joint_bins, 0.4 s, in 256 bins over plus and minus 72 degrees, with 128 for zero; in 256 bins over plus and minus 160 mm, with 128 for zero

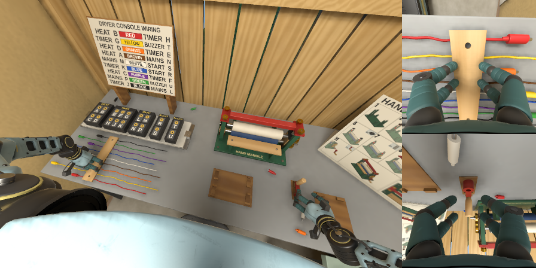R joints 19 82 -90 111 -46 -38 39, 346 -380 872, 72 1 -69, -1 100 0, 41, tips 19 -29 131, 19 29 131, -19 29 131, -19 -29 131. L joints 39 78 -99 60 120 -35 -122, 264 615 819, 0 0 -100, -1 100 0, 35, tips 19 24 129, 19 -27 130, -19 -27 130, -19 24 129. Torso joints 860. Base. Camera 118 14 1549, 53 13 -84, 24 -97 0

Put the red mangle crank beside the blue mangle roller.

131 116 130 113 133 134 125 94 128 128 128 128 128 128 128 128 128 128 128 128 128 128 128 128 128 128 128 46 128 128 128 128 128 128 128 128 128 128 128 128 128 128 128 128
